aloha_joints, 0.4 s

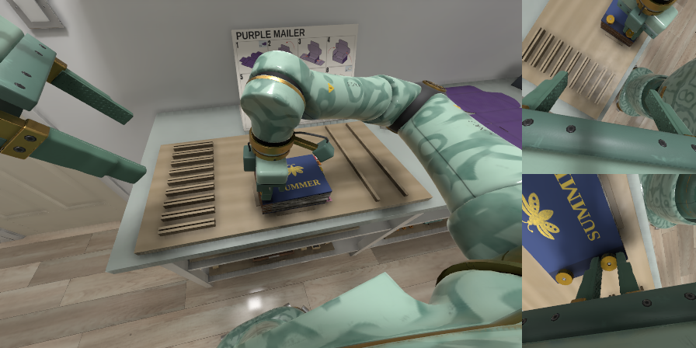R joints 97 36 -73 130 -133 127 157, 396 -113 86, 0 4 -100, -95 32 1, 21. L joints 139 44 -89 119 149 -84 23, 415 68 267, 8 -46 -88, -99 -17 0, 110. Torso joints 197. Base. Head -21 51. Camera 202 -27 403, 58 -22 -78, -36 -93 0
[2.423, 0.760, -1.550, 2.080, 2.593, -1.469, 0.394, 1.00, 1.690, 0.626, -1.266, 2.263, -2.316, 2.218, 2.735, 0.20, 0.197, 0.000, 0.000, 0.000, -0.366, 0.894]

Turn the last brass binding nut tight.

[2.424, 0.760, -1.550, 2.080, 2.593, -1.469, 0.395, 1.00, 1.690, 0.625, -1.266, 2.262, -2.317, 2.218, 2.735, 0.31, 0.197, 0.000, 0.000, 0.000, -0.365, 0.894]
